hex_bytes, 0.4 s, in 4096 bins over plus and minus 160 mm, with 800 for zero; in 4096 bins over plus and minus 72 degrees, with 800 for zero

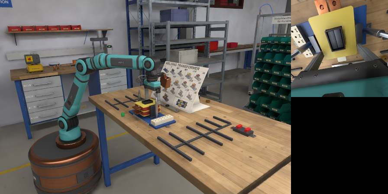R 29 403 1165, 0 100 0, -55 0 84, 107. Base. Camera 495, -1 31 95, 100 3 0

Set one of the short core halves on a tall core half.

8038087B3800800800000800800800
